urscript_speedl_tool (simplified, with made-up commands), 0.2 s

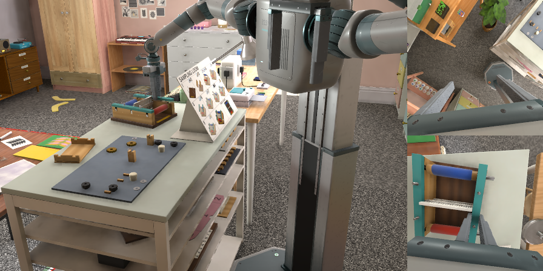R -249 604 1999, 3 100 -1, 50 0 87, 21. L 183 202 839, -1 100 0, -45 0 89, 128. Base. Camera 698, -1 38 92, 100 2 0

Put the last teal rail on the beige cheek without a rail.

right: speedl(in_tool([0.000, 0.002, 0.007, 0.15, 0.12, 0.00]), a=5)
right: rq_move(255)
left: speedl(in_tool([0.000, 0.000, 0.000, 0.00, 0.00, 0.00]), a=5)
left: rq_move(0)
set_base([0.000, 0.000, 0.00])
